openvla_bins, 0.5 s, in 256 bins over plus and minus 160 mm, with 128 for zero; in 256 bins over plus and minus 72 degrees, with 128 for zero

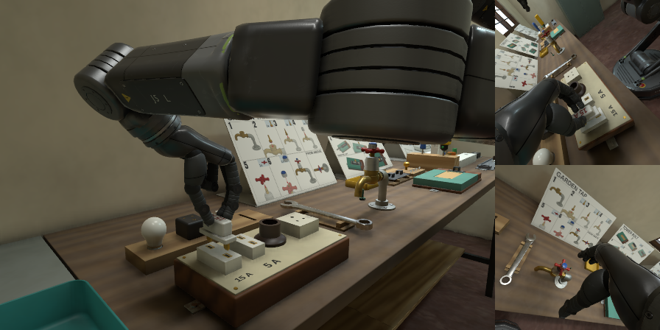R 356 -156 744, 1 99 17, -51 -14 85, 96, tips 15 -12 123, 21 106 124, 4 106 125, -13 107 122, -28 104 102. L -46 71 471, 12 98 15, -76 19 -63, 12, tips 15 -33 124, 23 -61 125, 6 -61 125, -10 -43 56, -22 -42 51. Camera 276, -1 -99 -17

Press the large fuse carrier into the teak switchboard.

128 128 128 128 128 128 255 128 128 128 128 128 128 128 128 128 128 128 128 128 128 128 129 134 130 127 128 129 0 128 128 128 128 128 128 128 128 128 128 128 128 128 128 128
